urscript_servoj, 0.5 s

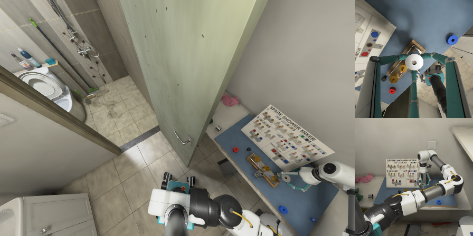R joints 85 116 -74 95 -86 99 19, 244 -655 999, 0 0 -100, -78 63 0, 44, tips 0 -27 198, 25 15 199, -25 15 199. Torso joints 322. Base. Camera 89 -3 1831, 50 8 -86, 15 -99 -1
servoj([1.4896, 2.0184, -1.2843, 1.6622, -1.5008, 1.7203, 0.3338])
rq_move(191)
set_thumb([0.000, -0.027, 0.198])
set_index([0.025, 0.015, 0.199])
set_middle([-0.025, 0.015, 0.199])
set_torso([0.322])
set_base([0.000, 0.000, 0.0000])

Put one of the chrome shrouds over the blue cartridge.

servoj([1.4872, 2.0195, -1.2949, 1.6670, -1.5023, 1.7077, 0.3376])
rq_move(213)
set_thumb([0.000, -0.008, 0.193])
set_index([-0.005, 0.000, 0.188])
set_middle([0.006, -0.002, 0.187])
set_base([0.000, 0.000, -0.0002])
